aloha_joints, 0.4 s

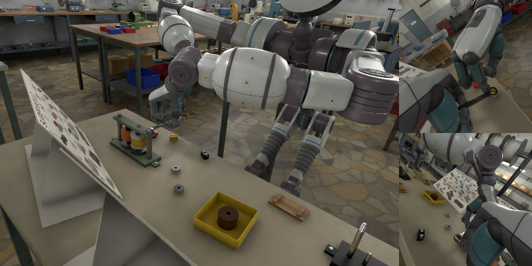R joints -24 114 50 132 43 -34 65, 670 -171 122, 29 17 -94, 82 47 33, 0, tips 30 55 100, 26 59 153, 8 55 93. L joints 124 20 -89 86 107 -61 -25, 741 -153 106, -3 4 -100, -5 100 4, 0, tips 25 -43 133, 28 -71 134, 9 -56 79. Torso joints 350. Base. Camera 1280 444 514, -68 -57 -47, -67 74 7
[2.169, 0.353, -1.547, 1.496, 1.866, -1.058, -0.436, 0.00, 0.025, -0.043, 0.133, 0.028, -0.071, 0.134, 0.009, -0.056, 0.079, -0.416, 1.995, 0.878, 2.306, 0.747, -0.588, 1.130, 0.00, 0.030, 0.055, 0.100, 0.026, 0.059, 0.153, 0.008, 0.055, 0.093, 0.350, 0.000, 0.000, 0.000]

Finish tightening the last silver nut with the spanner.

[2.158, 0.338, -1.509, 1.418, 1.982, -1.186, -0.707, 0.00, 0.025, -0.052, 0.129, 0.029, -0.063, 0.130, 0.009, -0.056, 0.079, -0.483, 2.095, 0.978, 2.359, 0.628, -0.821, 1.395, 0.00, 0.030, 0.055, 0.099, 0.026, 0.058, 0.153, 0.008, 0.054, 0.094, 0.344, 0.000, 0.000, 0.000]
